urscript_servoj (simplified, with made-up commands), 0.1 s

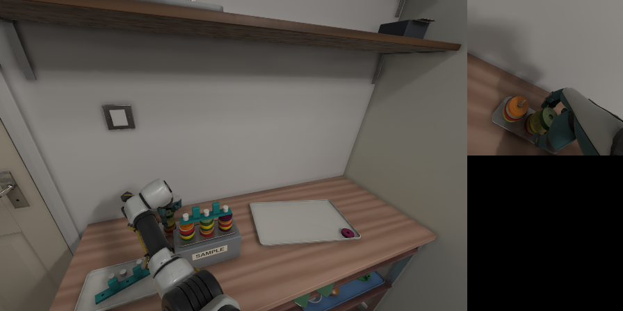R joints 56 -15 51 -30 -74 36, 700 -126 69, -2 1 -100, 90 -43 -2, 51, tips 15 14 124, 23 80 125, 7 80 125, -10 41 65, -22 39 59. Torso joints 292. Base. Camera 112 -50 622, 76 -48 -44, -52 -86 4
servoj([0.9821, -0.2670, 0.8815, -0.5297, -1.2891, 0.6322])
rq_move(120)
set_thumb([0.015, 0.014, 0.124])
set_index([0.023, 0.080, 0.125])
set_middle([0.007, 0.080, 0.125])
set_ring([-0.010, 0.041, 0.065])
set_little([-0.022, 0.039, 0.059])
set_torso([0.292])
set_base([0.000, 0.000, 0.0000])

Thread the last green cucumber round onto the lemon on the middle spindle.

servoj([1.1022, -0.2362, 0.7545, -0.4297, -1.3697, 0.6193])
set_thumb([0.015, 0.013, 0.124])
set_ring([-0.010, 0.040, 0.066])
set_little([-0.022, 0.040, 0.059])
